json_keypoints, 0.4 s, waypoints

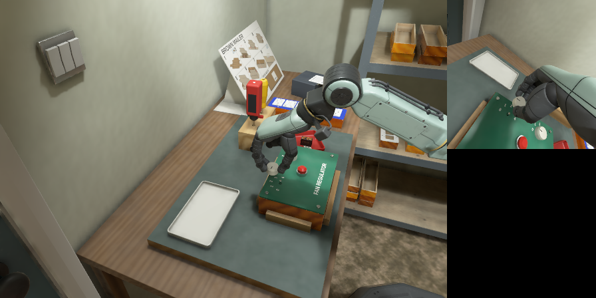R 245 488 143, 1 1 -100, 50 86 1, 23, tips 20 35 148, 31 77 150, 8 78 150, -14 51 67. Base. Camera -341 648 649, 80 -5 -60, -10 -99 -6
{"arm": {"points": [244.1, 486.6, 262.6, 234.0, 469.0, 142.4, 255.7, 506.1, 142.8], "thumb": [20.1, 35.2, 148.5], "index": [31.1, 76.6, 149.5], "middle": [7.8, 77.8, 149.6], "ring": [-13.8, 51.1, 67.2]}, "base": [0.0, 0.0, 0.000]}

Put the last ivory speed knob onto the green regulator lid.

{"arm": {"points": [230.1, 467.8, 247.5, 223.2, 455.4, 127.5, 237.3, 479.6, 127.5], "thumb": [21.2, 53.3, 143.3], "index": [29.8, 68.5, 147.0], "middle": [7.5, 69.2, 146.7], "ring": [-14.3, 51.5, 66.8]}, "base": [0.2, 0.0, 0.000]}
